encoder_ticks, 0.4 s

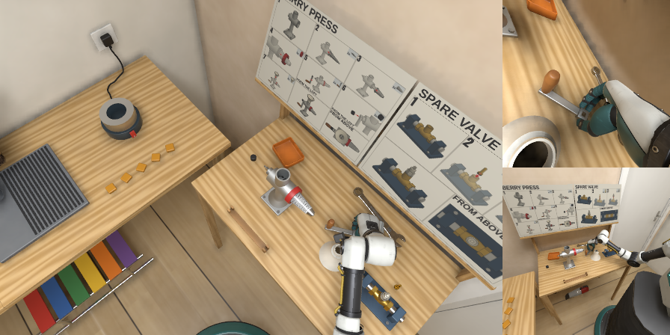R joints 23 21 94 17 -78 7, 550 -360 866, 0 2 -100, 99 -11 -1, 19, tips 15 29 125, 24 63 126, 6 63 126, -10 40 66, -21 39 60. Torso joints 348. Base. Camera 183 -70 1968, 45 6 -89, 12 -99 0
2306,2285,3118,2246,1163,2132,19,15,29,125,24,63,126,6,63,126,-10,40,66,-21,39,60,348,0,0,2048

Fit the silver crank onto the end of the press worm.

2305,2285,3118,2246,1163,2132,1,19,64,109,21,46,119,5,46,117,-10,40,63,-20,39,56,348,0,0,2048
